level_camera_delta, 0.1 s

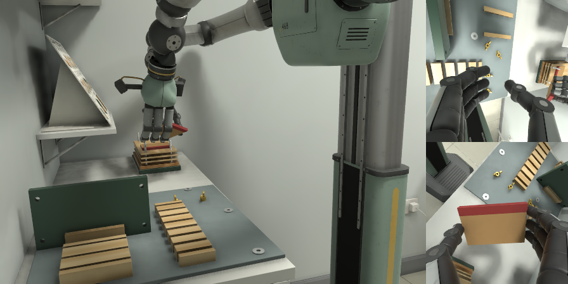R -148 185 1131, 16 85 -51, -50 -37 -78, 101, tips 0 -65 145, 23 54 146, 0 54 146, -23 54 146. L -149 154 874, -24 90 36, -26 -41 87, 25, tips 0 22 145, 23 -20 147, 0 -21 147, -23 -20 146. Base. Camera 1236, -1 21 98, 100 3 0

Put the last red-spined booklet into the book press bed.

R484503549504461524485t500511502i500496500m500496500r500495500 L472512451476498500501i500500500m500500500r500499500 B500500500
